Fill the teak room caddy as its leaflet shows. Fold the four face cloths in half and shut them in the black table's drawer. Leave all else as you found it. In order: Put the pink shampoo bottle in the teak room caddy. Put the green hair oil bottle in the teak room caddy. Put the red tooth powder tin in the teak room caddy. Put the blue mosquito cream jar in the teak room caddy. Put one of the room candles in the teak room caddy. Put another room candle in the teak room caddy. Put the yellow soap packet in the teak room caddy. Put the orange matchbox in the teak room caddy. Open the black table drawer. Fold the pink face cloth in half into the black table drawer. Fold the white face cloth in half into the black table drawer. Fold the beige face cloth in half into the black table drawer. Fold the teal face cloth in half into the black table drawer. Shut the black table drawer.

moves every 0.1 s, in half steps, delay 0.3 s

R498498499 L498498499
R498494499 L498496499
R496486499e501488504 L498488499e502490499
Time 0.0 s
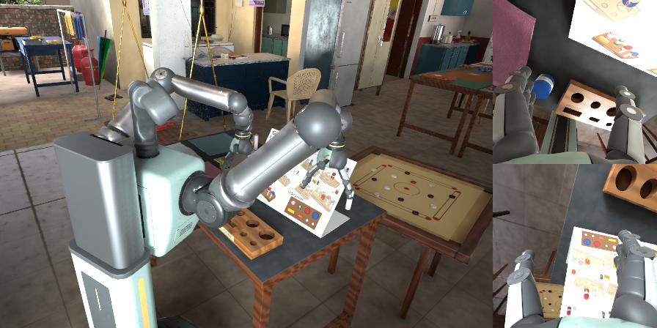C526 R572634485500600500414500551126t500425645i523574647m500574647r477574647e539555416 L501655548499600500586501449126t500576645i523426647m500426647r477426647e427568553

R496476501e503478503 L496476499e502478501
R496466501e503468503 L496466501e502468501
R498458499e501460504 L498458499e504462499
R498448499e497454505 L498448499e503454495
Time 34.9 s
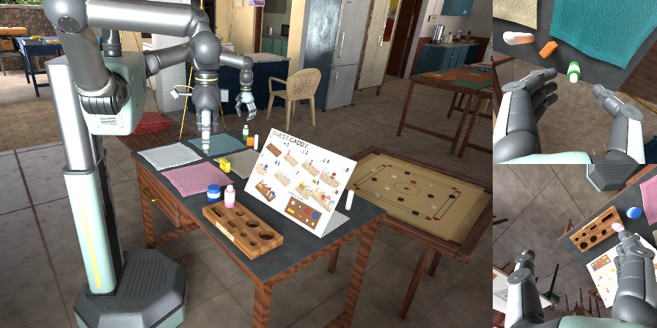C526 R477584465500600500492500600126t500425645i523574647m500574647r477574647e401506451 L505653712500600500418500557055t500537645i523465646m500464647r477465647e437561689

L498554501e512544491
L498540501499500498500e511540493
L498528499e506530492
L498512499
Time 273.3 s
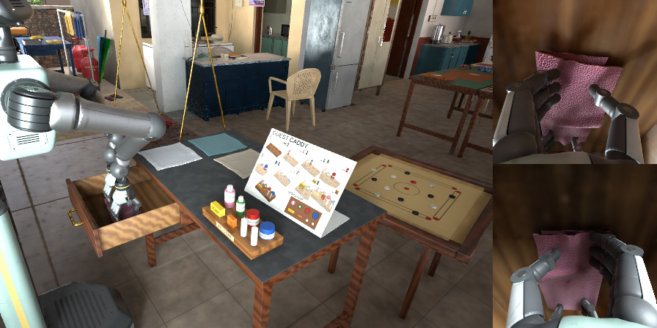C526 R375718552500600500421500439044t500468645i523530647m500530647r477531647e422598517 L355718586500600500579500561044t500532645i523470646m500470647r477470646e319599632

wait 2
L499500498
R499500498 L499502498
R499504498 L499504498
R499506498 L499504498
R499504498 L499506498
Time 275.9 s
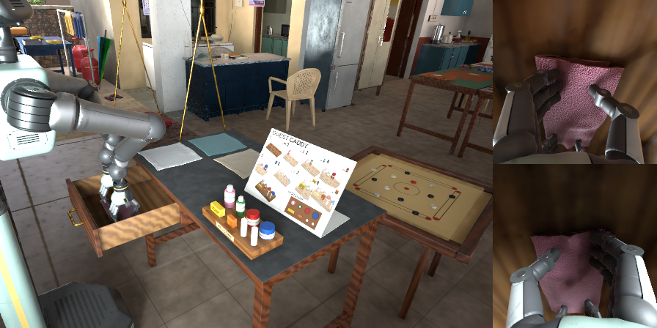C526 R374719551500600500421500439045t500467645i523530646m500530647r477530647e421599517 L350719585500600500579500561044t500532645i523470646m500470646r477470646e316600633

Rr500501500 L498498499
hold
R499494498 L499492498i500499500
R499474498i500501501 L499474496t500501500r500499501
R501452502 L498452494
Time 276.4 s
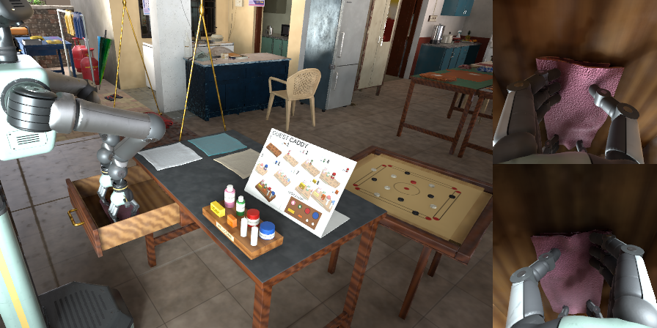C526 R373719550500600500421500439045t500468645i523531646m500530647r477530647e421600517 L349719585500600500579500561044t500532645i523470647m500470646r477470646e315600634

R503434505500502500500i500499500 L500434494
R504424507 L501422496r500501500
R504420509 L504418501i500501500
R509420512 L510418508e503446512
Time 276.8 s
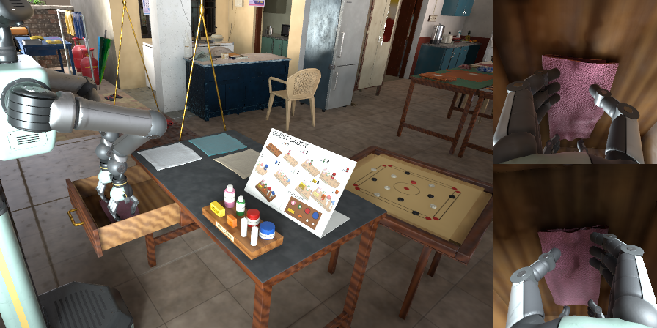C526 R374710551500600500421500439045t500468645i523531647m500531647r477531647e424594517 L348710584500600500579500561045t500532645i523469647m500469646r477469647e314595636

R512420515 L514420513e501442512
R515420517 L517422516e497444511
R517422518 L519424518
R520426520e509442496 L522424519
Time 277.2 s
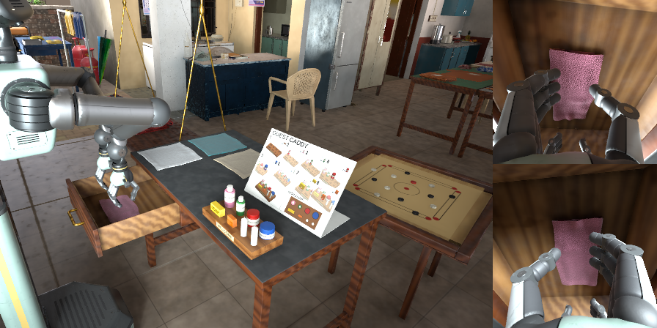C526 R376692554500600500421500439045t500468645i523530647m500531647r477531647e427582517 L350692586500600500579500561045t500533645i523470647m500469646r477469647e314583639

R526428520500502500500 L526426520
R530430521 L528430522
R530438521 L530438521
R528446520 L532444521
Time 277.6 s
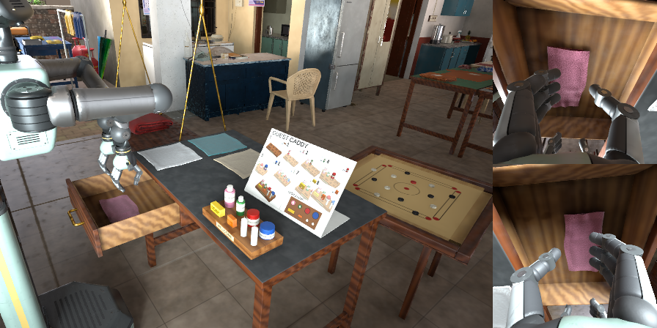C526 R380678558500600500421500439045t500468645i523530647m500531647r477531647e429573516 L354678591500600500579500561045t500533645i523470647m500469646r477469647e312575640

R524458514 L525458516e507464496
R515472511 L517472510e507470496
R507486504 L509486502e504482499
L501496498
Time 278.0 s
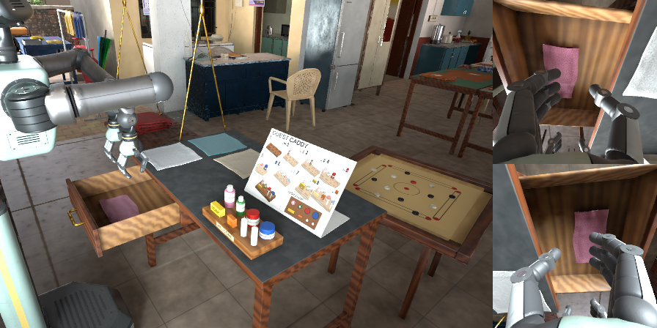C526 R387665563500600500420500439045t500468645i523530647m500531647r477531647e431562513 L362664596500600500579500561045t500533645i523470647m500469646r477469647e312564640

hold
hold
hold
hold
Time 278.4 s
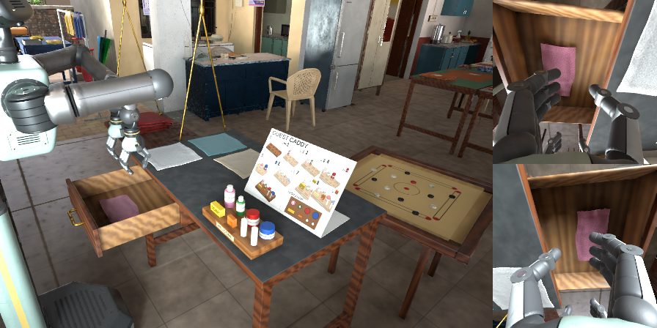C526 R388663564500600500421500439045t500468645i523530647m500531647r477531647e431561513 L363663597500600500579500561045t500533645i523470647m500469646r477469647e312562640

B500505500
B500515500
B501529500
B501541500
B501551500
B501556501
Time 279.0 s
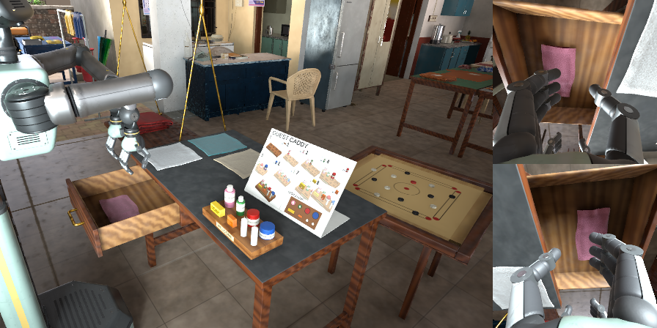C526 R387663565500600500420500439045t500468645i523530647m500531647r477531647e429561515 L362663598499600500579500561045t500533645i523470647m500469646r477469647e311562642

B502557501
B502554500
B501549500
B501540500
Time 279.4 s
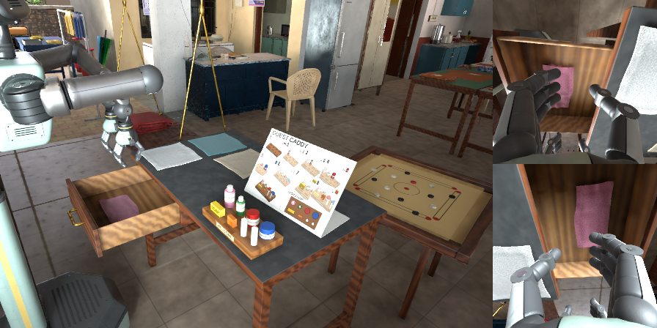C526 R374663583500600500421500439045t500468645i523530647m500531647r477531647e417561532 L349663616500600500579500561045t500533645i523470647m500469646r477469647e298562659

B501529500
B500516500
hold
hold
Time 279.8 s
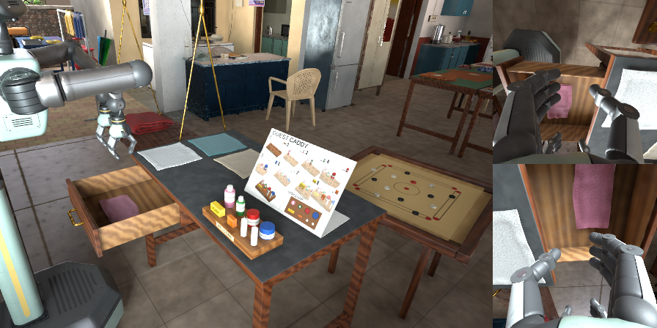C526 R360663602500600500421500439045t500468645i523530647m500531647r477531647e403561551 L335663635500600500579500561045t500533645i523470647m500469646r477469647e284562679

hold
hold
hold
hold
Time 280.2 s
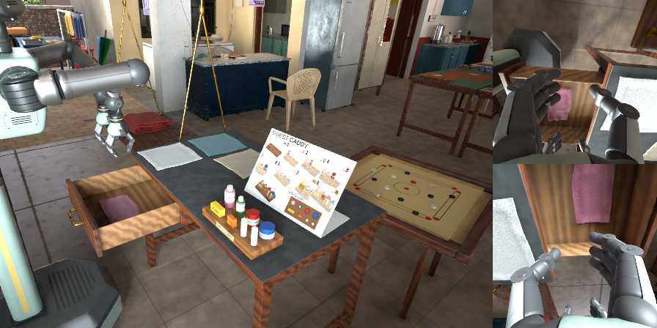C526 R359663603500600500421500439045t500468645i523530647m500531647r477531647e402561552 L334663636500600500579500561045t500533645i523470647m500469646r477469647e284562679

hold
hold
hold
R522498505e501484496 L522498505
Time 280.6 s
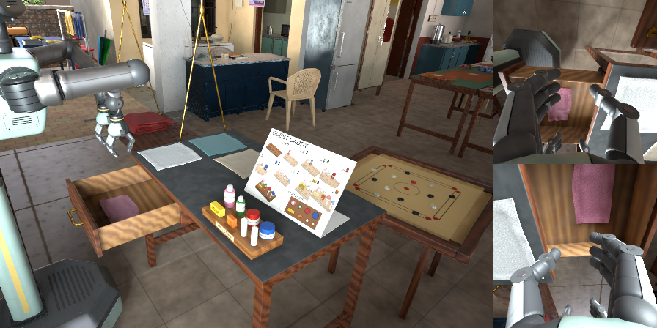C526 R359663604500600500421500439045t500468645i523530647m500531647r477531647e402561553 L333663636500600500579500561045t500533645i523470647m500469646r477469647e283562680

R545498515e500472494 L545500515
R568500522e505480488 L568500524
R579502525501500502500e507494488 L577500525
R581504526 L579502527500500500500
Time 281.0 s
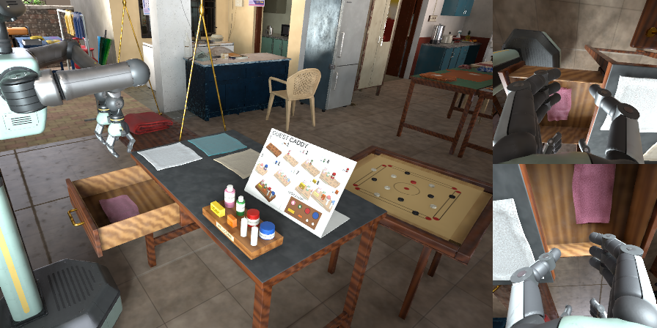C526 R362663605500600500421500439045t500468645i523530647m500531647r477531647e402558552 L337663637500600500579500561045t500533645i523470647m500469646r477469647e286562679

R575504526501500502500 L577504527
R569504526 L571506527500500500500
R567506528500500500500 L567506528
R563508529 L563508529500500500500
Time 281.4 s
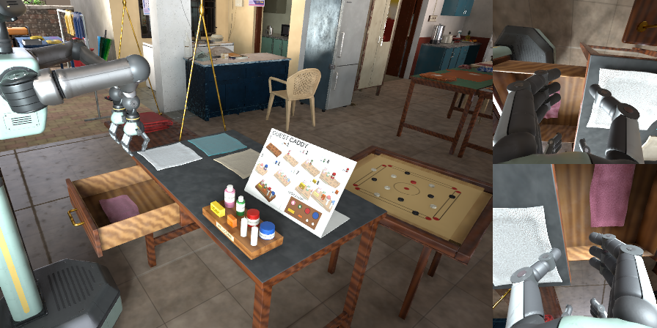C526 R379664611499600500421499439045t500468645i523530647m500531647r477531647e403557550 L354664644499600499579501561045t500533645i523470647m500469646r477469647e296562675

R561510528500500500500 L561510528
R558512526 L559512528500502500500
R557514527500500500500 L557514529
R553514528 L553514528500500500500
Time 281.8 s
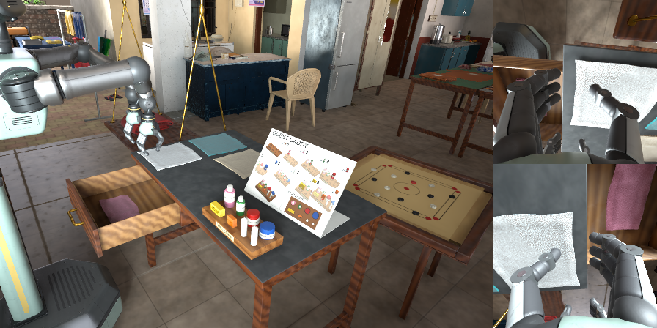C526 R392666617499600499421499439045t500468645i523530647m500531647r477531647e403559551 L367666649498600499579502561045t500533645i523470647m500469646r477469647e304564671

R549516529500500500500 L551516528
R544520528 L544520528
R542524526 L542526526
R537536523 L536536526
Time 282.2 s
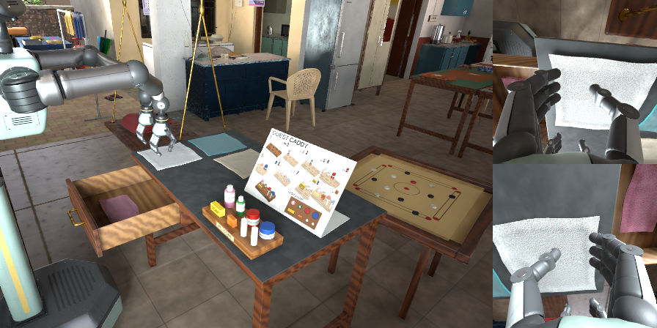C526 R405669623498600499421498439045t500468645i523530647m500531647r477531647e399563557 L380669656498600498579503561045t500533645i523470647m500469646r477469647e314567664

R530542521 L528542522
R521536517 L521538517
R511526512 L513528511
R503512503 L505512503
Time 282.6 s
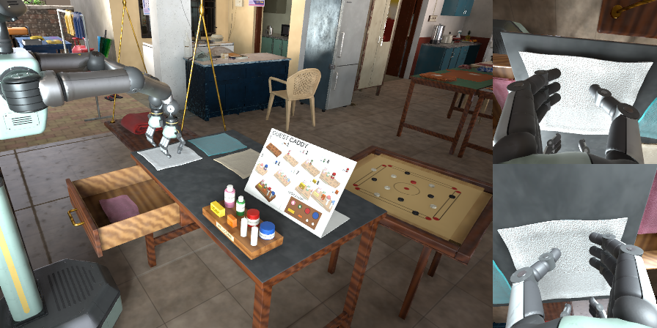C526 R415676630498600498421497439045t500468645i523530647m500531647r477531647e391572566 L390675662498600498579503561045t500533645i523470647m500469646r477469647e323573655

L498502499
R498496494
hold
hold
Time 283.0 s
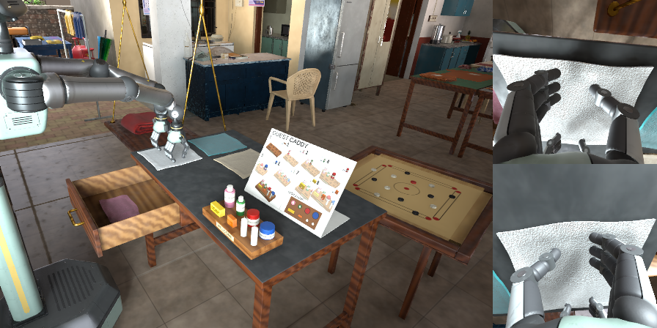C526 R418682633498600498421497439045t500468645i523530647m500531647r477531647e383581572 L393682665498600498579503561045t500533645i523470647m500469646r477469647e328579649

hold
hold
R496498493 L495498497
R493496489 L491498498
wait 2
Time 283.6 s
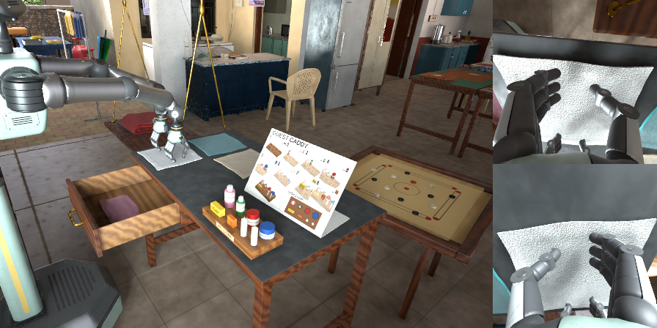C526 R418682633498600498421497439045t500468645i523530647m500531647r477531647e383581572 L393682665498600499579502561045t500533645i523470647m500469646r477469647e328579649

hold
hold
R497500495
R497502495 L497500497
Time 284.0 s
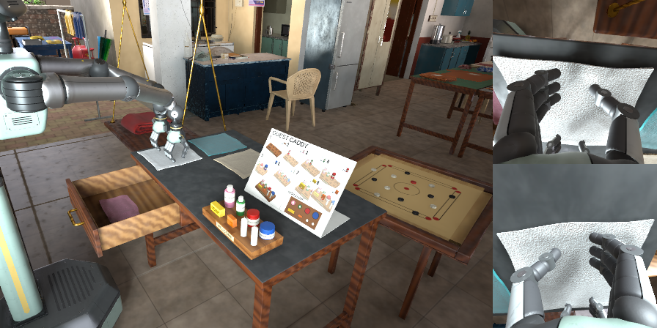C526 R418682633498600498421498439045t500468645i523530647m500531647r477531647e384580571 L393682665498600499579502561045t500533645i523470647m500469646r477469647e327578650

R497504495 L497502497
R497504495 L495504497
R497504495 L495504497
R497502495 L497504497
R497502495 L497504497
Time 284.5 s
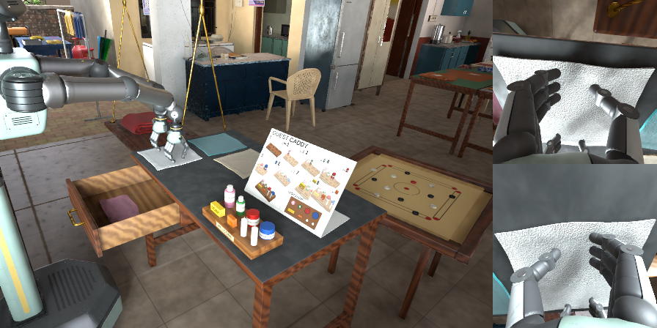C526 R418683633498600498421497439045t500468645i523530647m500531647r477531647e383581571 L393683665498600499579502561045t500533645i523470647m500469646r477469647e327579649

R498504494 L497504497
R497506495 L497506497r500500499
R497506495t500499500 Lt500499500
Rr500499500 L497504497
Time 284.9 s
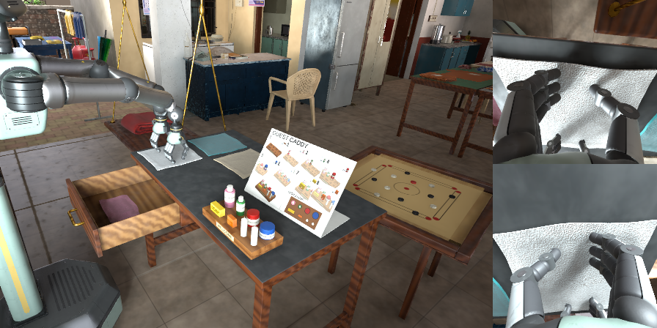C526 R418684633498600498421498439045t500468645i523530647m500531647r477531647e383582572 L393684665498600499579502561045t500533645i523470647m500469646r477470647e327580649

Rm500499500 Li500499499
hold
hold
Rt500502500i500497500m500497500r500497500 Lt500497500i500502500m500502500r500502500
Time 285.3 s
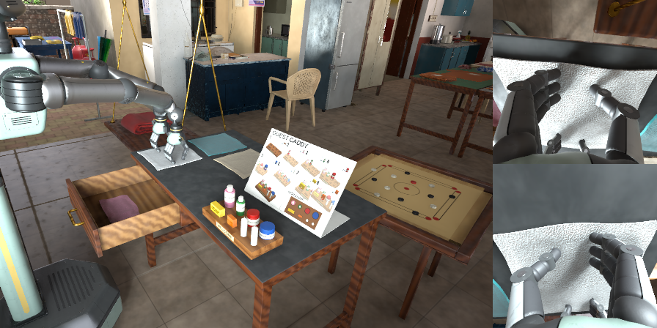C526 R418685633498600499421498439045t500468645i523531647m500531647r477531647e382583572 L393684665498600499579502561045t500533645i523470646m500469646r477469646e328580649

Rt500504500i500495500m500495500r500495500 Lt500495500i500504501m500505500r500504500
hold
Rt500505500i500494500m500495500r500494500 Lt500499500i500504500m500505500r500504500
Ri500494500m500495500 Li500505500m500505500r500504500
Rt500501500i500494500m500495500r500494500 Li500506500m500505500r500504500
Ri500494500m500494500r500493500 Lm500505500r500504500
R497504495i500494500m500494500 Li500506500m500506500r500505501
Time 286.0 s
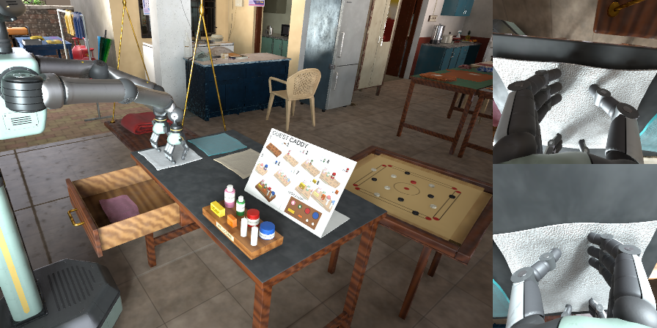C526 R418685633498600499421498439041t500469645i523527647m500527647r477530647e382583572 L393684665498600499579502561042t500532645i523471647m500472647r477472646e328580649

Ri500493500m500494500r500496499 Li500506499r500505500
R498504494t500501500i500493499m500493499r500498499 Lt500499500i500507500m500506500r500505500
Ri500493499m500493499 Li500507499m500507499r500507499
Ri500493499m500493499 Lm500507499
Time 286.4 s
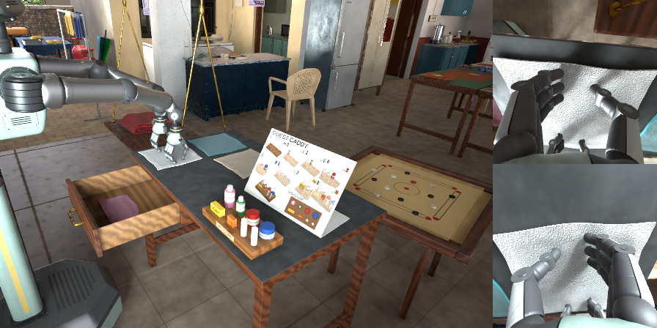C526 R418684632498600498421498439036t500468645i523522647m500522647r477527648e382583572 L392684665498600499579502561039t500533645i523475647m500476647r477475647e328580649

Ri500493500m500494500 Li500507499m500507499r500506499
Rm500494500 Lm500507500r500506500
Ri500493499m500494500 Li500505500
Ri500492499m500493500 Li500505500m500507499r500505500
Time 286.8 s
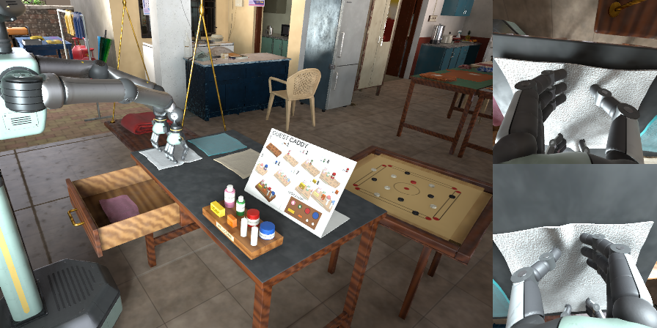C526 R418684632498600498421498439030t500468645i523516647m500516647r477526647e382583572 L392684665498600499579502561035t500533645i523479647m500480647r477480647e328580649

R499506496i500492499m500493500 L499504498i500506500m500508499r500507500
Ri500497499m500493499 Li500506500m500503499
Rm500492499 L500504500i500507499r500507499
R499504496m500492499 L500504500i500507499r500508499
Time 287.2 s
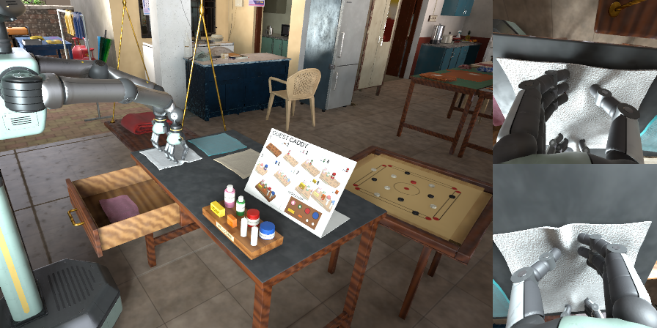C526 R417684632498600498421498439025t500468645i523513648m500511648r477526647e382583572 L392684665498600499579502561031t500534645i523484647m500484648r477484648e328580649

Rm500492499 Li500507499r500508498
Rt500507498i500494498m500494497r500496499 Li500506500r500503499
R499506496t500516496i500490496m500490495r500492498 Li500506500
Rt500523493i500487495m500487493r500489497 Li500507500
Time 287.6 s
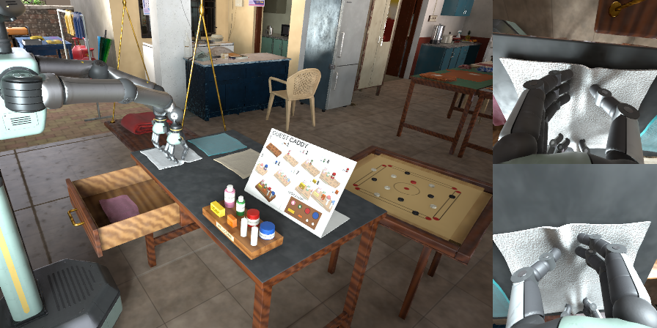C526 R417684632498600498421497439021t500468645i523512648m500507649r477526647e382583572 L392684665498600498579503561030t500533645i523490647m500485647r477487648e328580649

R499502496t500520493i500488495m500488494r500490497 Lt500497499i500504498m500502499r500504498
Rt500515495i500490497m500490496r500491498 Lt500489497i500508496m500507498r500508497
R498502494t500514495m500489496 Lt500481495i500512494m500510496r500512496
R498504494i500496500m500488496r500496500 L498502499t500478493i500513494m500511496r500512495
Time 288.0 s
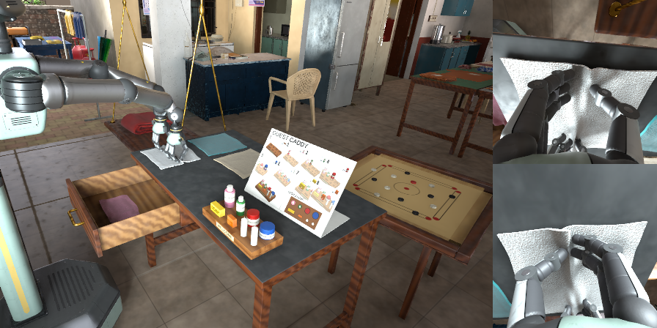C526 R418685632498600498421498439002t500481642i523501643m500501645r477516644e382583572 L392684665498600498579503561030t500533645i523491649m500485647r477488647e328580649

Rt500514495i500497500r500497500 Lt500482494i500510496m500509497r500510496
Rt500515494i500497499 Lt500488496i500507498m500508498r500508498
Ri500497499r500497500 L498502499t500490497i500505499
Ri500497499 Li500505499m500508498r500507498
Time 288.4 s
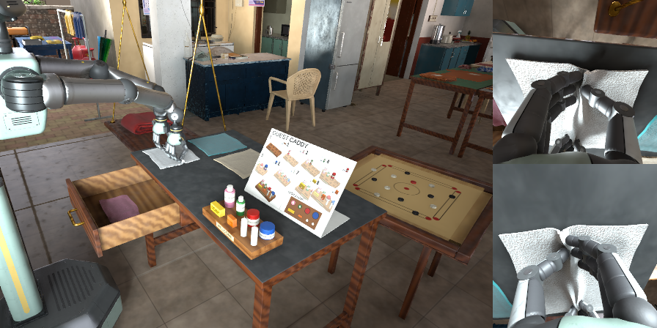C526 R418685633498600498421498439002t500482643i523495643m500501646r477510643e382583572 L393684665498600499579502561005t500517641i523504642m500494644r477499643e328580649

Rt500516494 L498504499t500489497m500509498r500507498
Lt500488496m500509497r500508497
Ri500497499r500499499 Lm500510497
Rt500516493 Lt500487495r500508497
Rr500499500
